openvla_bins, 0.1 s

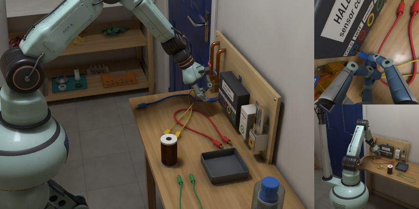R 196 -29 1613, 54 79 30, -84 54 8, 17, tips 0 25 111, 11 7 149, -7 9 148. Base. Camera 920, -3 -84 -53

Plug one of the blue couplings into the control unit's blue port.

128 128 128 128 128 128 5 128 128 128 127 129 128 128 128 128 128 128 128
